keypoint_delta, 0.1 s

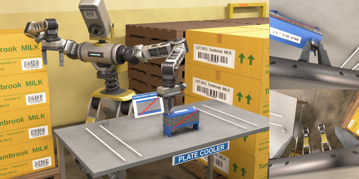R -448 330 1879, 0 100 0, -85 0 52, 110. L 156 527 1624, 0 100 0, -80 0 -60, 20. Base. Camera 658, 0 25 97, 100 2 0

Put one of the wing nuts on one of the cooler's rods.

R500500499 L500502499504500520495500481 B500500500
